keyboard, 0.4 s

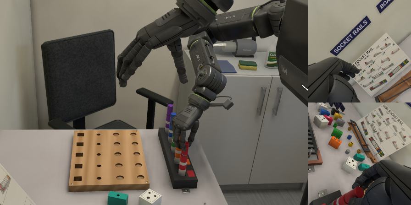R 135 585 943, 2 100 -3, -74 0 -67, 13, tips 12 26 105, 20 51 106, 6 52 105, -8 34 52, -18 34 47. L 17 233 577, 0 100 0, 99 0 13, 81, tips 13 10 103, 18 -89 104, 3 -90 105, -11 -90 102, -24 -88 86. Base. Camera 720, 3 43 90, 100 -7 0

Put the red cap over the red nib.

R> f1 z4 thumb 0 -7 1 index 0 4 1 middle 0 5 1
